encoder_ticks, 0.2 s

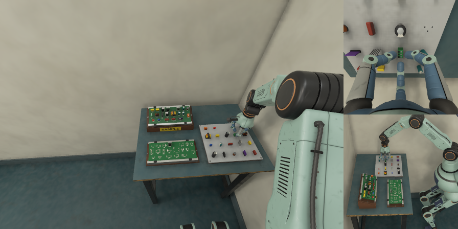R joints 22 39 87 5 45 4, 498 -214 35, 0 0 -100, 87 -50 0, 22, tips 0 -19 147, 16 9 147, -16 9 147. Torso joints 231. Base. Camera 55 204 685, 68 -5 -73, -7 -100 0
2301,2489,3040,2107,2561,2097,22,0,-19,147,16,9,147,-16,9,147,231,0,0,2048

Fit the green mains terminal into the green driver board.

2301,2493,3040,2107,2558,2097,22,0,-19,147,17,9,147,-16,10,147,231,0,0,2048
